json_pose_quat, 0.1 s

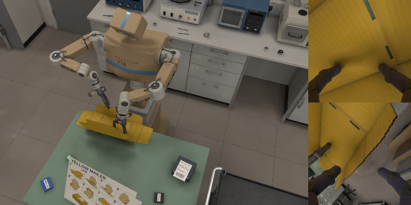R 328 -90 932, 27 54 -79, -74 -41 -54, 65, tips 0 -41 146, 0 41 147. L 476 50 879, 23 -13 -96, 46 89 -1, 65, tips 0 42 146, 0 -40 146. Base. Camera 1348 584 2506, -58 -19 -79, -32 95 1
{"right": {"position": [0.328, -0.090, 0.932], "rotation": [0.322, -0.839, 0.438, 0.005], "gripper": 0.065, "thumb": [0.000, -0.041, 0.146], "index": [0.000, 0.041, 0.147]}, "left": {"position": [0.476, 0.050, 0.879], "rotation": [0.130, 0.234, 0.963, -0.035], "gripper": 0.065, "thumb": [0.000, 0.042, 0.146], "index": [0.000, -0.040, 0.146]}, "base": [0.000, 0.000, 0.000]}

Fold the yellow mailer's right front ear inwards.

{"right": {"position": [0.337, -0.112, 0.931], "rotation": [0.323, -0.806, 0.492, 0.068], "gripper": 0.066}, "left": {"position": [0.474, 0.051, 0.870], "rotation": [0.126, 0.238, 0.962, -0.030], "gripper": 0.071, "index": [0.000, -0.045, 0.148]}}
